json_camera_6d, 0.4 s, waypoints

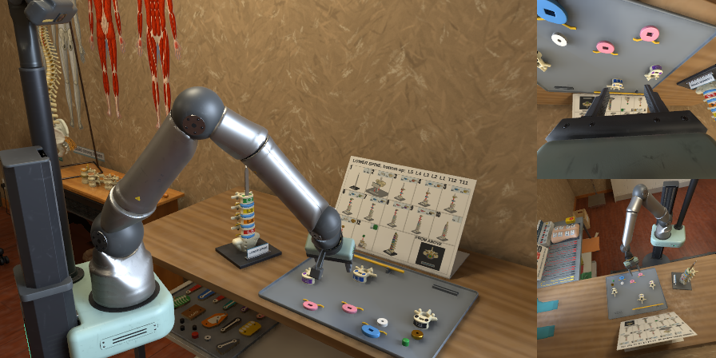R 168 218 1251, 22 55 81, -94 -11 33, 62. Base. Camera 754, -1 -94 -33
{"arm": {"position": [0.168, 0.218, 1.251], "rotation": [-0.271, 0.828, -0.491, -0.938, -0.112, 0.329], "gripper": 0.062}, "base": [0.000, 0.000, 0.000]}

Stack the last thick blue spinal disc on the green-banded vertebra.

{"arm": {"position": [0.247, 0.292, 1.164], "rotation": [-0.537, 0.774, -0.336, -0.728, -0.223, 0.649], "gripper": 0.062}, "base": [0.000, 0.000, 0.000]}
